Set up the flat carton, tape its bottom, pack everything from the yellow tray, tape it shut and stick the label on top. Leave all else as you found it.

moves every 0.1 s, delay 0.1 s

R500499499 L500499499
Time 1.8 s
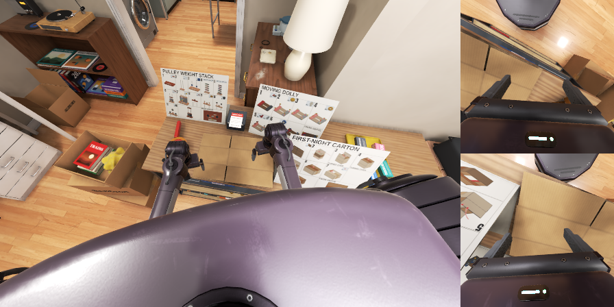C562 R544678338500600500403500476110e554623247 L452679317500600500403500476110e445623227 E487562

E490496
E465487
E432475
E406465
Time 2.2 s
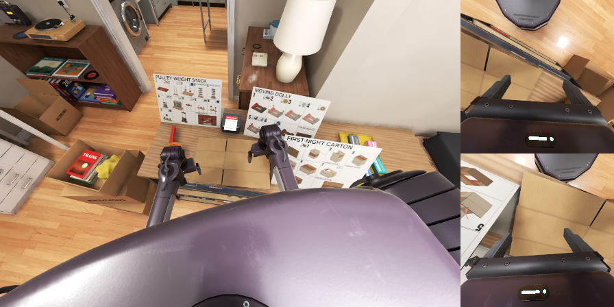C560 R530678341500600500407500464110e552624253 L442680310500600500407500464110e446624219 E480559

E397462
E409466
E438477
hold
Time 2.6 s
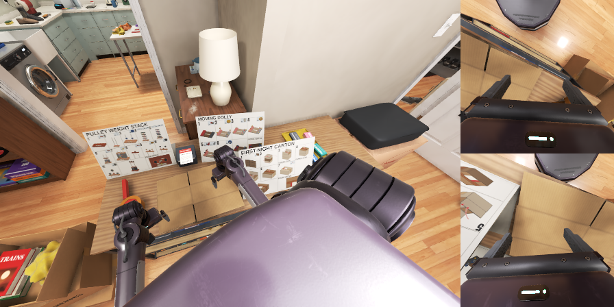C551 R485681342500600500428500431110e540627269 L416683279500600500428500431110e455627197 E457551

hold
hold
hold
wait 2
R491490505503499502500 L500489499
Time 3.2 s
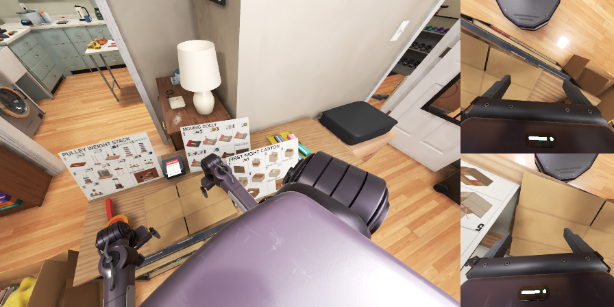C550 R480682341500600500431500428110e538627271 L414683275500600500431500428110e457627195 E454550

R480480512506498504500 L500478499501500501500
R471471517508498506500 L497472498506500506500
R465465520509498508500 L494472495511500512500
R462462521510497509500 L489473483513500515500
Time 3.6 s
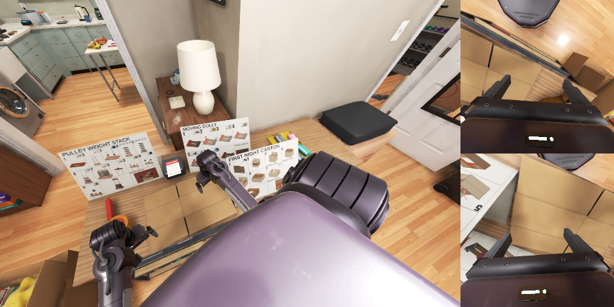C550 R470672347493599509433502426110e534627276 L413673274493600506431500428110e455627187 E454550

R462462522511497509500 L485475471513500515500
R462462522511497508500 L488480471510500510500
R464463521510497508500 L494486478506500504500
R469469520508498507500 L498493488503500502500
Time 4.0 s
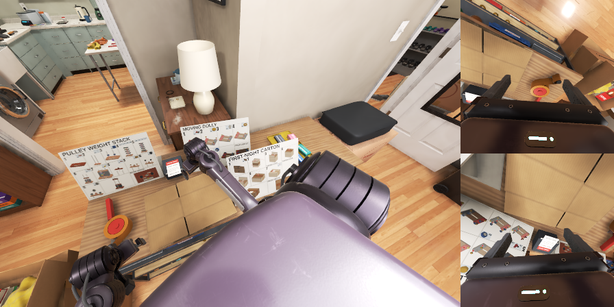C550 R453655358480595524436506423110e528626286 L408664264476594522431500428110e460624171 E454550

R477477515506498506500 L500498497
R488487508504499503500
R497495501
hold
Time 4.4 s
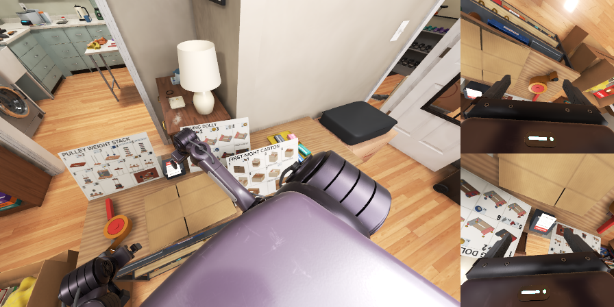C550 R445647363473591531437507423110e525624289 L408663262475594524431500428110e461623168 E454550

L501499498
hold
hold
hold
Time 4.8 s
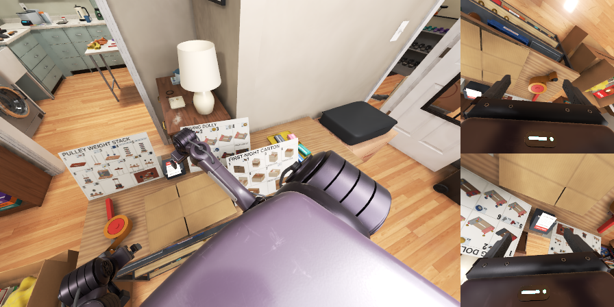C550 R445647363473591531437507423110e525625289 L407663262475594524431500428110e461624169 E454550

R501499499
hold
hold
hold
hold
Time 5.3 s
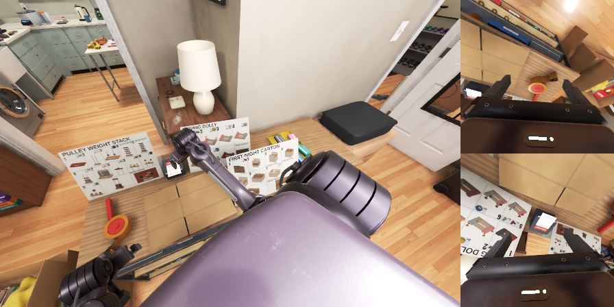C550 R445647362473591531437507423110e525625289 L407663262475594524431500428110e461623169 E454550

B499497500
B495489499
B491478498
B486467497
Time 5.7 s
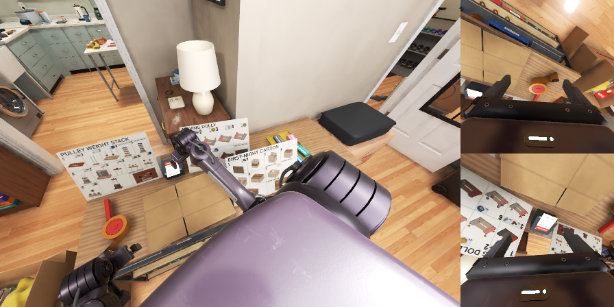C550 R446647363474591531437508423110e528625290 L409663262476594524431501428110e463623169 E454550

B482457496
B478449495
B477445495
B476444495
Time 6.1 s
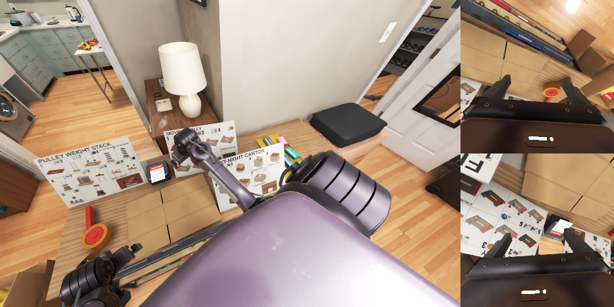C550 R445647363473591531437507423110e525625288 L408662262475594524431500428110e460623168 E454550

B476445495
B477447495
B480452496
B483460496
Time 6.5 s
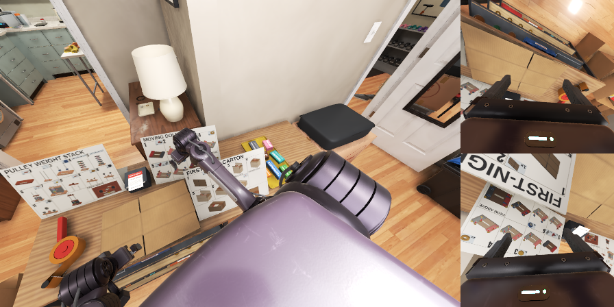C550 R445647362473591531437507423110e524625288 L407662262475594524431500427110e460624168 E454550

B487469497
B492480498
B497491499
B500495500
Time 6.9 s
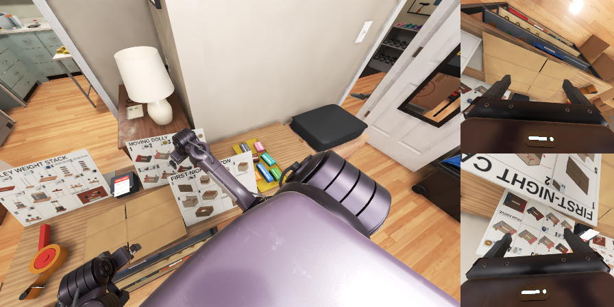C550 R444647362473591531437507423110e523624288 L406662261475594523431499427110e459624168 E454550

B501488500
B502476499
B502465497
B502457496
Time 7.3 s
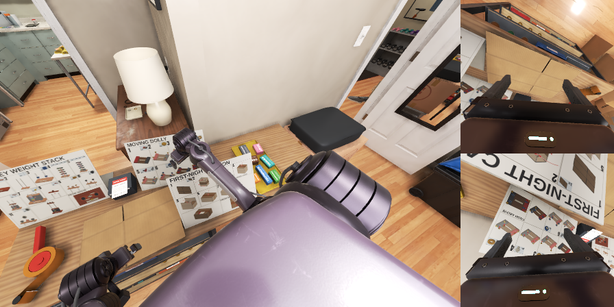C550 R446647364474591531437508423110e527625291 L409663263476594524431501428110e463624171 E454550

B502451496
B503446497
B503443497
B503442496
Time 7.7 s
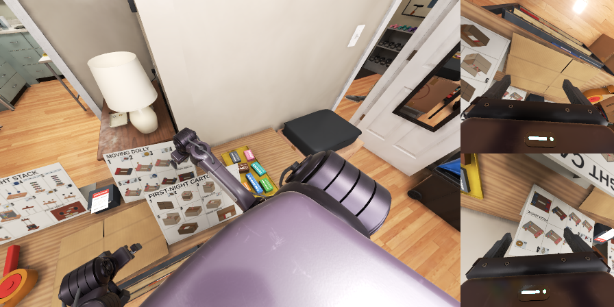C550 R445647363473591531437507423110e525625289 L407663262475594524431500428110e461624169 E454550

B503443496
B503445496
B503450496
B502456497
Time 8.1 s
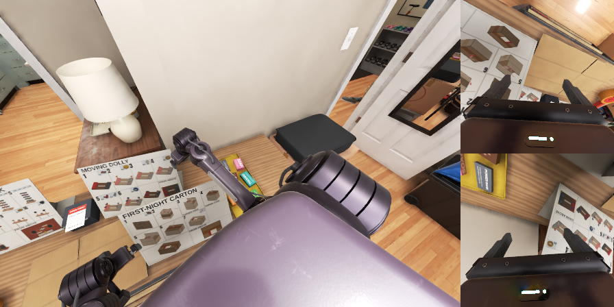C550 R445647362473591531437507423110e524624288 L407662262475594523431500428110e460623168 E454550

B502464498
B501473498
B501484499
B500494500
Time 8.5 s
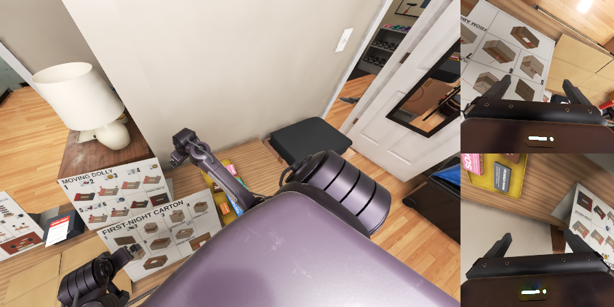C550 R444647362473591530437507423110e524624287 L407662261475594523431500427110e460623167 E454550

hold
hold
hold
hold
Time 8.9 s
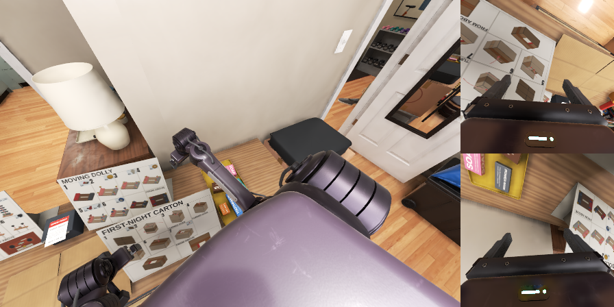C550 R445647363473591531437508423110e525625289 L408663262475594524431500428110e461624169 E454550

hold
R492497500505493500460
R480495498511486499460
R471494496516479498460
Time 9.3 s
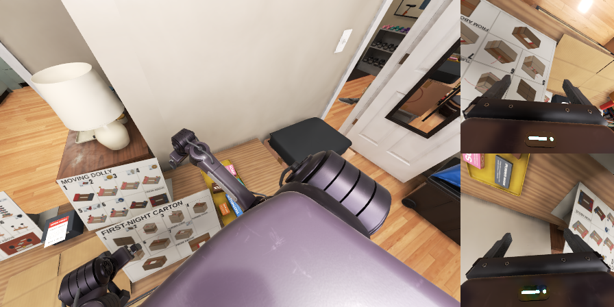C550 R440646362470589535445514417110e526624291 L407663262475594524431500428110e461623168 E454550

R467494495519474498500
R466494493519473499460
R467496491519472499460
R469497488519471498473
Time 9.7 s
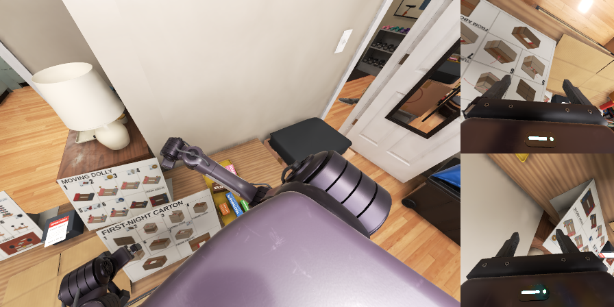C550 R426645360457578545482541411070e531622300 L407663262475594524431500428110e461623169 E454550

R470498485518471498500
R472499483518471498500
R474500481518471498500
R478501480517471499500
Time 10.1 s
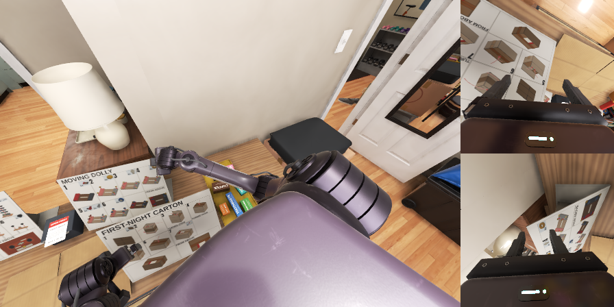C550 R413645353440568542521564426050e534618309 L408663262475594524431500428110e461623168 E454550

R481503479517471498500
R483504477517470498500
R486504476516470498500
R490505476515470498500
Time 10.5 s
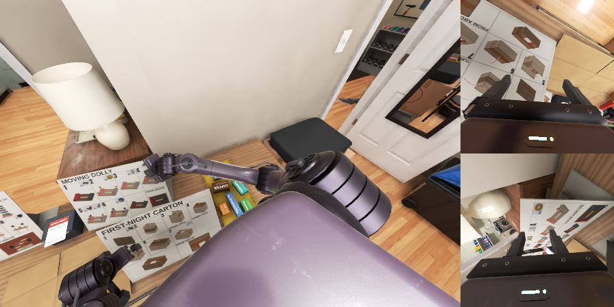C550 R405647343426561528549578461050e535613316 L408663262475594524431500428110e461623168 E454550

R493504476515470499500
R497504476515470499500
R500504476515470499500
R503503477514469499500
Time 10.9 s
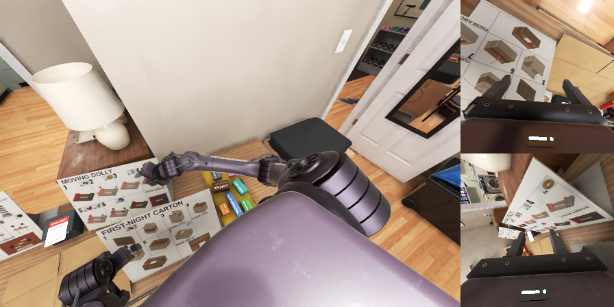C550 R403649333419559506559581506050e536609322 L408663262475594524431500428110e461623168 E454550

R506503477514469499500
R510501479514469500500
R513499479513469500500
R516497481512469500500
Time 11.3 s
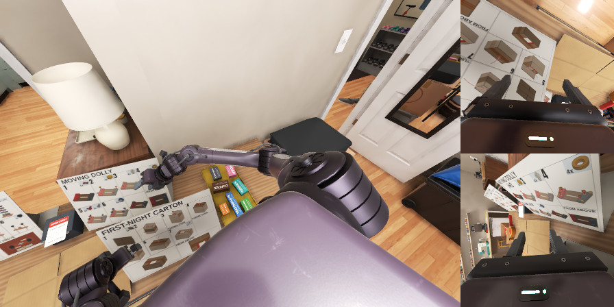C550 R407650323423560480546574549050e536602329 L408663262475594524431500428110e461623168 E454550

R519495482512468500500
R522493483511468501500
R524491484511468501500
R526488486510468500500
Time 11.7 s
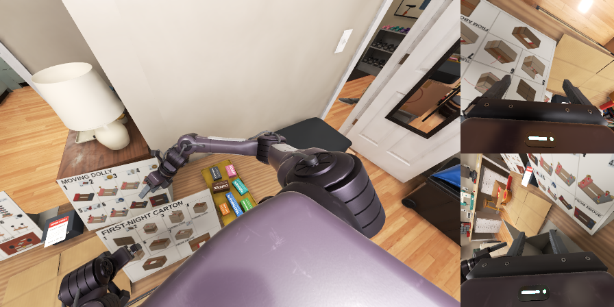C550 R417648316437565457514563576050e534594335 L408663262475594524431500428110e461623168 E454550

R529486487510467500500
R531485488510467500500
R531487488509469499500
R523496486507476499500e484482507
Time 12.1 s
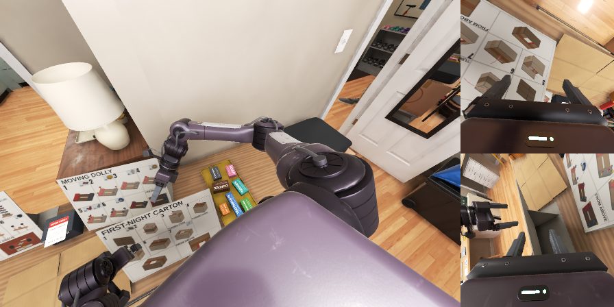C550 R430642311462573443475551582050e529584340 L408663262475594524431500428110e461623168 E454550

R512506484504484498500e484488503
R505506489502492498500e487496500
hold
hold
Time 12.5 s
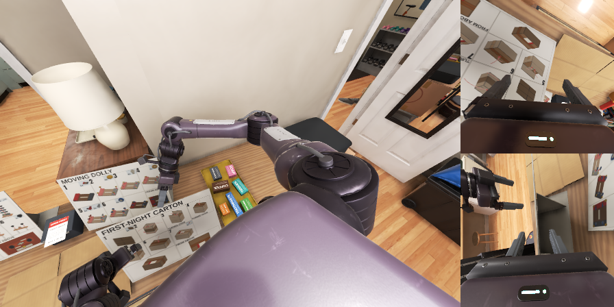C550 R433644307472576441463549579050e526581341 L408663262475594524431500428110e461623168 E454550

hold
hold
R500499498
R499499497
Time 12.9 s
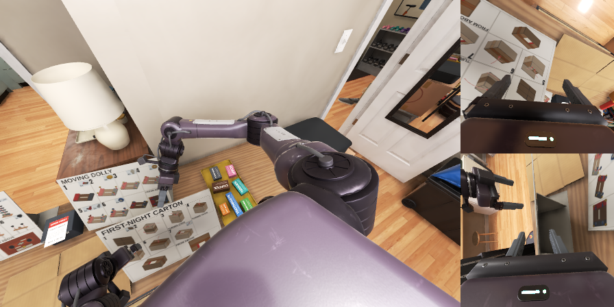C550 R433644307472576441463549579050e525581341 L408662262475594524431500428110e461623168 E454550

hold
hold
hold
R499505494
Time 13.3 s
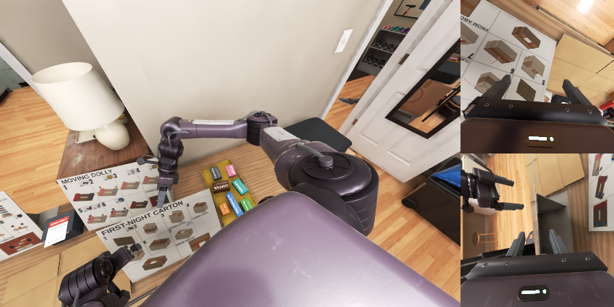C550 R433644307472576441463549579050e525581341 L408663262475594524431500428110e461623168 E454550

R496511489501501501500
R494518484
R492521481
R493519483
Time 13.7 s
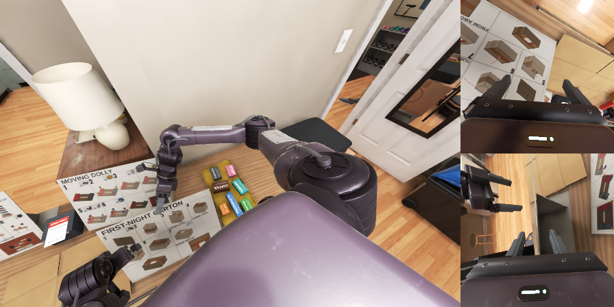C550 R430651301471576441464548580050e523585339 L408662262475594524431500428110e461623168 E454550

R495514488
R498507493
hold
hold
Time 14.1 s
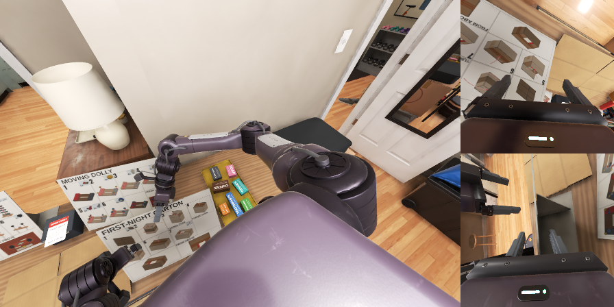C550 R429655298471576441464548580050e521587337 L408663262475594524431500428110e461623168 E454550

hold
R501499499500500500460
R500499499500500500460
R500499499500500500460
hold
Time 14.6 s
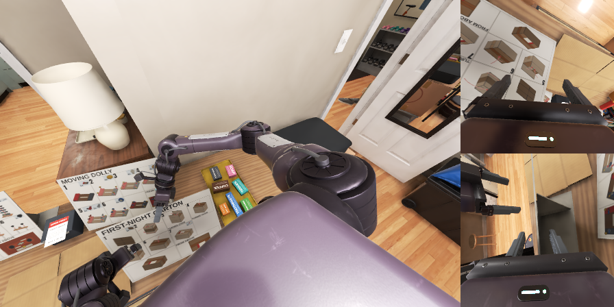C550 R428655298471576441464548580050e521587337 L408663262475594524431500428110e461623168 E454550

hold
R501499500500500500464
hold
R501499499
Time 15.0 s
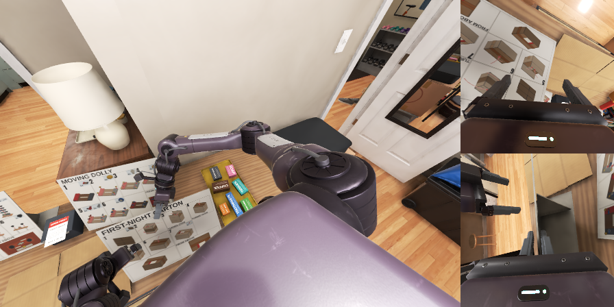C550 R428655298471576441464548580010e521587337 L408662262475594524431500428110e461623168 E454550

hold
hold
hold
hold
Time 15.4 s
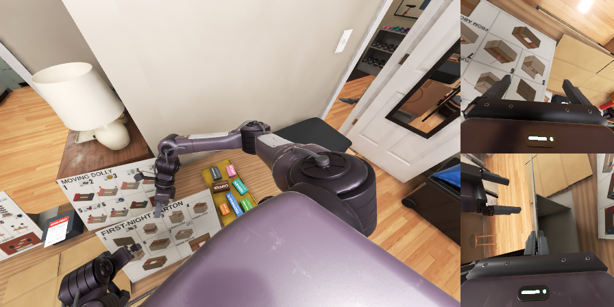C550 R429655298472575441464549580003e521587337 L408662262475594524431500428110e461623168 E454550

hold
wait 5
R501498500
R501489500501501500500
R500476500502503500500
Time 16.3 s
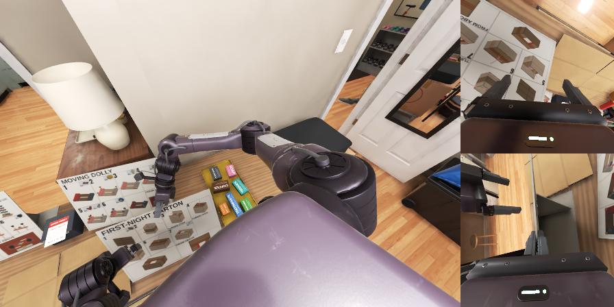C550 R429654298471576442465548580002e522587338 L408663262475594524431500428110e461623168 E454550

R501463500501504499500
R504457501500505498500
R511461506501507498500
R520469513502507499500e525484510
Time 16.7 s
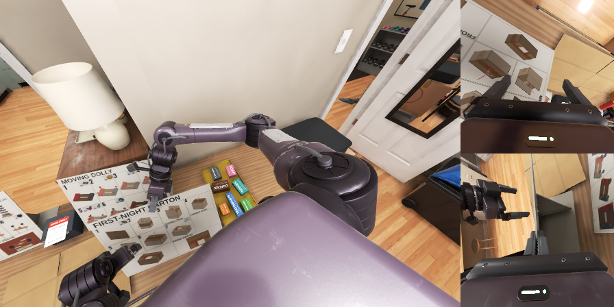C550 R431637299468578447473547584002e526581341 L408663262475594524431500428110e461623168 E454550

R530482518501507499500e534482510
R536493522501508498500e540486506
R539499524501509497500e542491501
R538499524501509498500e543490498
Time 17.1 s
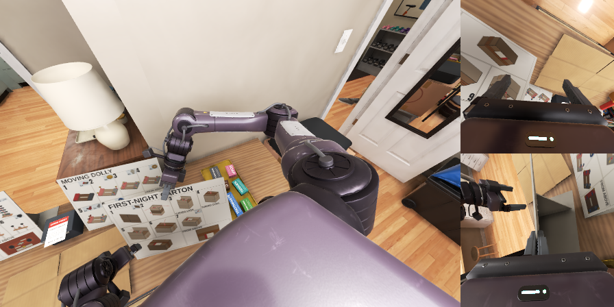C550 R445633309464580453485545588002e544575344 L408662262475594524431500428110e461623168 E454550

R538499523501509498500e541488496
R538499523501510497500e540485494
R537500523501510498500e539485491
R537500524502510498500
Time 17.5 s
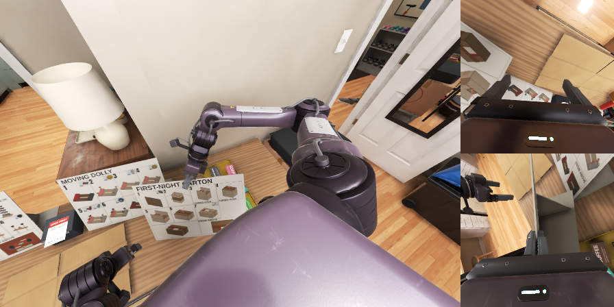C550 R461633320459582460500543590002e563569341 L407663262475594524431500428110e461623168 E454550

R538500524502511498500
R537499524501511498500
R538499523501511498500
R535499521501511498500
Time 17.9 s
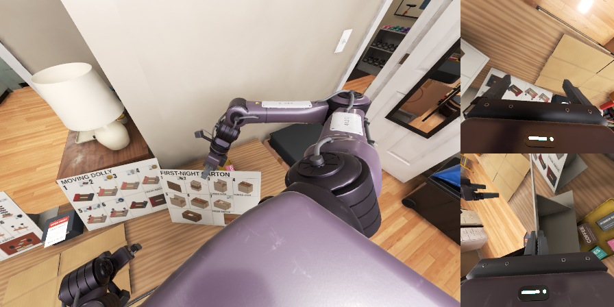C550 R478633332454584470517541590002e580558334 L407663262475594524431500428110e461623168 E454550

R522499512
R507499503500502499500
hold
hold
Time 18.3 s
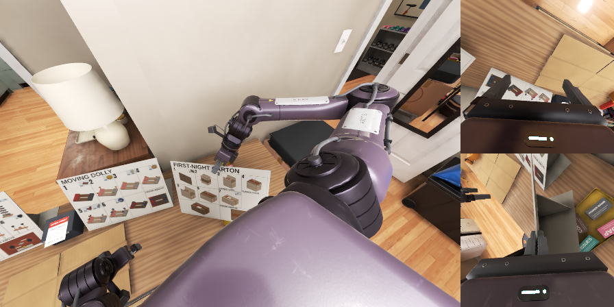C550 R483634336454585474523540589002e583554331 L407663262475594524431500428110e460624169 E454550

hold
R501498498
hold
R501498498
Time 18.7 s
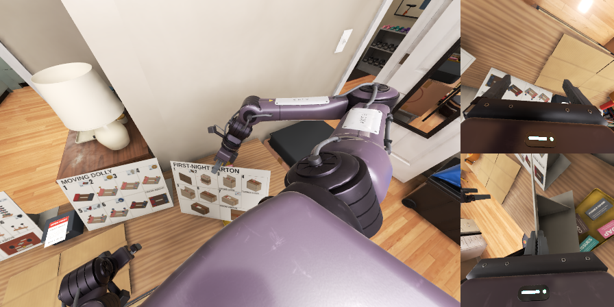C550 R483634335454585473523540589002e584554331 L407663262475594524431500428110e460624168 E454550

hold
R500498498
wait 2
R517499509500505500500
R533499520500510500500
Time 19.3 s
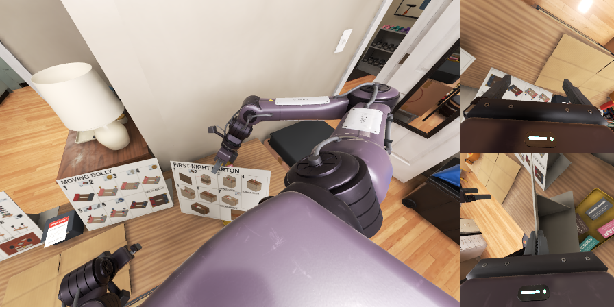C550 R486633337452584475525540588002e586552329 L407663262475594524431500428110e461623168 E454550

R540499524501512500500
R539498524501512499500
R538498523501512499500
R537499524501512499500
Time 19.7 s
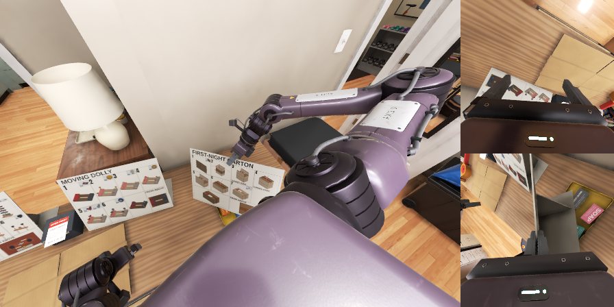C550 R502633349448584485541539582002e593539320 L407663262475594524431500428110e460624168 E454550

R538499524501512500500e511486481
R538499524500512501500
R538498524500512501500
R538499523501512500500
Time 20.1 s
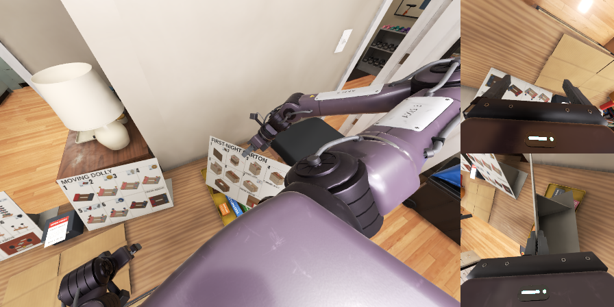C550 R519633360445583496555540573002e597533312 L407663262475594524431500428110e460624169 E454550

R538498523501511501500
R538498524500511502500
R538498524500511502500
R538499524500510502500
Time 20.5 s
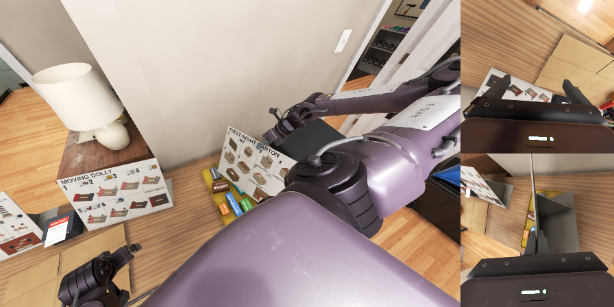C550 R536633372443582506565541563002e599531308 L407663262475594524431500428110e460624169 E454550

R538498523500510502500
R538498523501510502500
R538498523501509502500
R537500522500508502500e502512503
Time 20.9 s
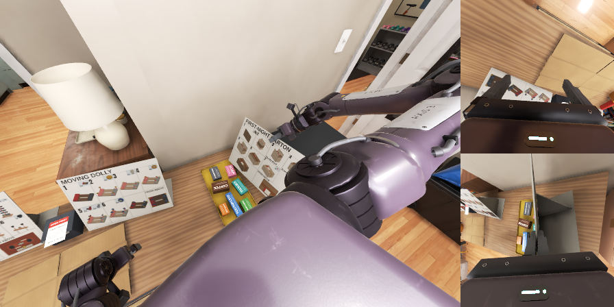C550 R552633383441579515572544553002e600532307 L407663262475594524431500428110e460624169 E454550

R532509520500508502500e501517507
R526520517500508502500
R516531510500507502500
R507538503500506502500
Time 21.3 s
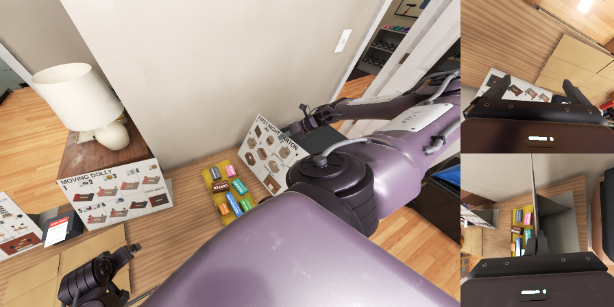C550 R564642391440577522576546545002e599540311 L407663262475594524431500428110e460624169 E454550

R501537499499505502500
R500530498499504501500
R500516498
hold
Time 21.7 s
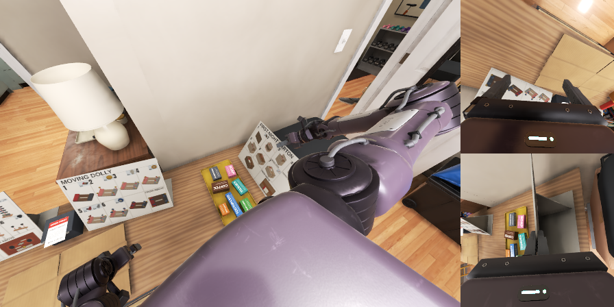C550 R564655391439575525577549540003e597547316 L407663262475594524431500428110e460624168 E454550

hold
R500501497500500499540
R500501498500500499540
R500501498500500499540
R500501498500500499540
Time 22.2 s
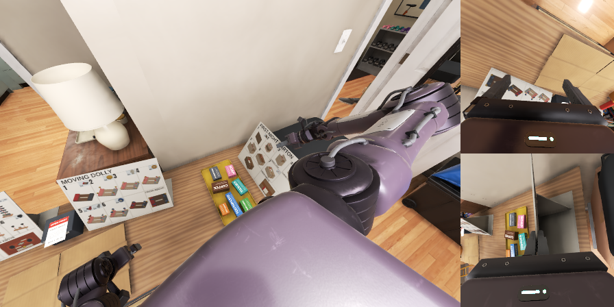C550 R564655391439575525577549540009e597547316 L407663262475594524431500428110e460624169 E454550

R500499499500500500533
hold
hold
hold
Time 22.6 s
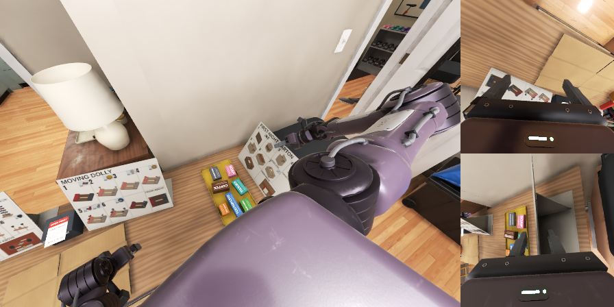C550 R564656391439575525578549540050e597547316 L407663262475594524431500428110e460624169 E454550

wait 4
R501498498
R504493496
R509486494
R516479491
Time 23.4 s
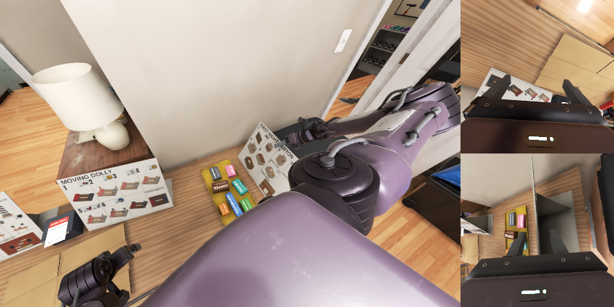C550 R566654391439575525578549540050e598545314 L407663262475594524431500428110e460624168 E454550

R519474490
R517477491
R512484493
R506491496
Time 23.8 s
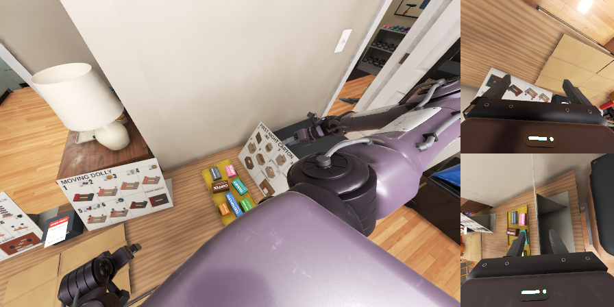C550 R573645388439575526578549540050e601539309 L407663262475594524431500428110e460624169 E454550

hold
hold
R500499499
R500497499
